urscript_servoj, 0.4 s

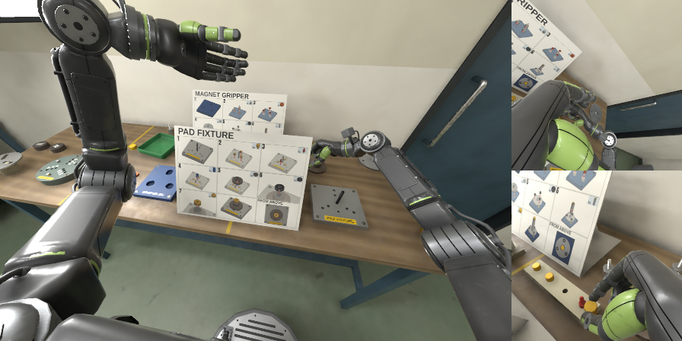R joints 62 27 -47 61 89 -60 4, 637 -98 997, -19 58 -79, 92 38 6, 7, tips 16 29 124, 16 57 126, 7 44 67, -10 41 59, -21 41 54. L joints 71 32 -12 110 77 -88 115, 481 114 1375, 10 -99 -7, -90 -11 42, 96, tips 15 12 123, 21 -106 124, 4 -106 125, -13 -107 122, -28 -104 102. Torso joints 457. Base. Head 10 44. Camera 106 15 1430, 71 13 -69, 17 -98 0
servoj([1.0873, 0.4730, -0.8198, 1.0720, 1.5526, -1.0453, 0.0765]) # right
rq_move(236) # right
set_thumb([0.016, 0.029, 0.124]) # right
set_index([0.016, 0.057, 0.126]) # right
set_middle([0.007, 0.044, 0.067]) # right
set_ring([-0.010, 0.041, 0.059]) # right
set_little([-0.021, 0.041, 0.054]) # right
servoj([1.2403, 0.5618, -0.2015, 1.9120, 1.3492, -1.5307, 2.0065]) # left
rq_move(0) # left
set_thumb([0.015, 0.012, 0.123]) # left
set_index([0.021, -0.106, 0.124]) # left
set_middle([0.004, -0.106, 0.125]) # left
set_ring([-0.013, -0.107, 0.122]) # left
set_little([-0.028, -0.104, 0.102]) # left
set_torso([0.457])
set_base([0.000, 0.000, 0.0000])
set_head([0.1746, 0.7602])

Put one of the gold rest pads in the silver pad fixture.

servoj([0.9200, 0.7042, -0.7254, 1.2897, 1.6487, -1.0931, 0.0138]) # right
rq_move(255) # right
set_thumb([0.018, 0.039, 0.121]) # right
set_index([0.017, 0.048, 0.123]) # right
set_middle([0.007, 0.044, 0.065]) # right
set_ring([-0.010, 0.042, 0.058]) # right
set_little([-0.021, 0.041, 0.053]) # right
servoj([1.2403, 0.5613, -0.2023, 1.9100, 1.3484, -1.5302, 2.0054]) # left
